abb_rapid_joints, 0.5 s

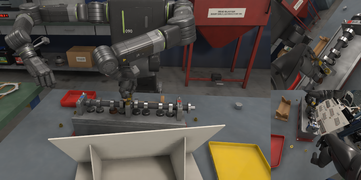R joints 103 80 -112 104 117 -52 -48, 410 -343 182, 0 0 -100, 49 87 0, 12, tips 18 28 106, 18 66 108, 7 44 74, -10 40 66, -22 39 60. L joints 89 -1 -102 60 118 -109 -141, 414 5 159, -1 1 -100, 92 -40 -1, 2, tips 18 -34 105, 18 -58 108, 7 -43 71, -10 -41 62, -21 -40 56. Torso joints 342. Base. Camera 1079 128 582, -86 -13 -50, -13 99 -2
T_ROB_R: MoveAbsJ [102.8,79.5,-111.6,104.0,116.6,-52.2,-47.8], vmax, fine, tool0;
T_ROB_R: g_MoveTo 12.0;
T_ROB_R: Set_thumb [17.7,27.8,106.2];
T_ROB_R: Set_index [17.7,65.9,107.7];
T_ROB_R: Set_middle [6.6,43.8,74.0];
T_ROB_R: Set_ring [-10.1,40.2,65.8];
T_ROB_R: Set_little [-21.5,39.4,59.7];
T_ROB_L: MoveAbsJ [89.3,-0.6,-102.0,60.2,117.5,-108.9,-141.3], vmax, fine, tool0;
T_ROB_L: g_MoveTo 1.5;
T_ROB_L: Set_thumb [17.9,-34.2,105.5];
T_ROB_L: Set_index [18.4,-58.0,107.6];
T_ROB_L: Set_middle [6.6,-43.4,70.5];
T_ROB_L: Set_ring [-10.1,-40.6,62.3];
T_ROB_L: Set_little [-20.8,-39.5,56.0];
Set_torso [341.5];
Set_base [0.0,0.0,0.0];

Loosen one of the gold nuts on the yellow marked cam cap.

T_ROB_R: MoveAbsJ [102.7,79.4,-111.7,103.9,116.6,-52.0,-47.9], vmax, fine, tool0;
T_ROB_R: g_MoveTo 12.2;
T_ROB_R: Set_thumb [17.6,27.9,106.2];
T_ROB_R: Set_index [17.8,65.8,107.8];
T_ROB_R: Set_middle [6.6,43.8,74.1];
T_ROB_R: Set_ring [-10.1,40.3,65.4];
T_ROB_R: Set_little [-21.1,39.5,59.1];
T_ROB_L: MoveAbsJ [88.0,16.6,-98.6,73.6,127.9,-79.9,-93.0], vmax, fine, tool0;
T_ROB_L: g_MoveTo 0.0;
T_ROB_L: Set_thumb [18.7,-43.1,101.2];
T_ROB_L: Set_index [20.5,-47.0,101.6];
T_ROB_L: Set_middle [6.6,-43.4,65.1];
T_ROB_L: Set_ring [-10.0,-41.0,57.5];
T_ROB_L: Set_little [-20.9,-39.9,52.1];
Set_torso [342.6];
Set_base [0.1,-0.1,0.0];
